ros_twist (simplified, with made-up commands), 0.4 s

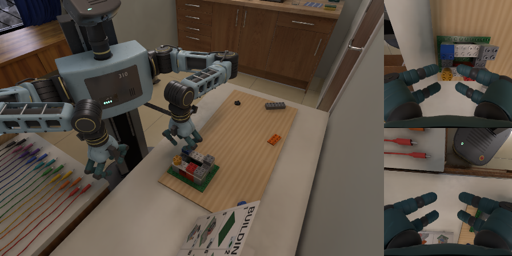R 385 -133 886, 0 0 -100, -50 86 0, 32, tips 19 -24 109, 19 24 109, -19 24 109, -19 -24 109. L 422 113 878, 1 0 -100, 91 42 1, 26, tips 19 21 109, 19 -21 109, -19 -20 109, -19 21 109. Base. Camera 870 -124 1451, -61 38 -69, 54 84 -2

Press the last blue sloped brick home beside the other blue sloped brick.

right_twist: {linear: {x: 0.000, y: 0.000, z: 0.000}, angular: {x: 0.00, y: 0.00, z: 0.00}}
right_gripper: {position: 0.032}
right_thumb: {thumb_x: 0.000, thumb_y: 0.000, thumb_z: 0.000}
right_index: {index_x: 0.000, index_y: 0.000, index_z: 0.000}
right_middle: {middle_x: 0.000, middle_y: 0.000, middle_z: 0.000}
right_ring: {ring_x: 0.000, ring_y: 0.000, ring_z: 0.000}
left_twist: {linear: {x: 0.000, y: -0.001, z: 0.003}, angular: {x: 0.00, y: 0.00, z: 0.00}}
left_gripper: {position: 0.026}
left_thumb: {thumb_x: 0.000, thumb_y: 0.000, thumb_z: 0.000}
left_index: {index_x: 0.000, index_y: 0.000, index_z: 0.000}
left_middle: {middle_x: 0.000, middle_y: -0.002, middle_z: 0.003}
left_ring: {ring_x: 0.000, ring_y: 0.000, ring_z: 0.000}
cmd_vel: {linear: {x: 0.000, y: 0.000}, angular: {z: 0.000}}
